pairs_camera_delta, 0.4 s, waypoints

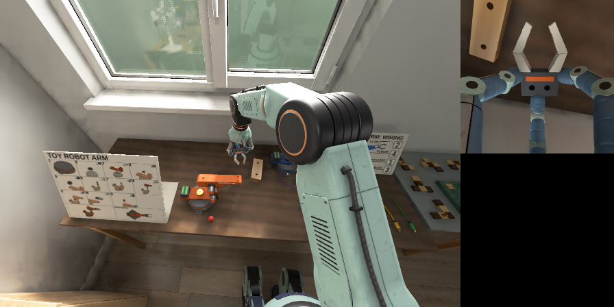R 40 -15 765, 0 61 79, -95 -26 20, 36, tips 0 -27 147, 27 19 147, -15 9 144. Base. Camera 724, 0 -63 -78

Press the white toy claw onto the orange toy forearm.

position x=-5 y=+2 z=-59 rotation rx=-0.2 ry=-10.0 rz=-13.9 grip=-15 thumb thumb_x=+0 thumb_y=+20 thumb_z=-9 index index_x=-20 index_y=-20 index_z=-11 middle middle_x=+10 middle_y=-6 middle_z=-5 | base forward=+0 left=+0 turn_left=+0.0
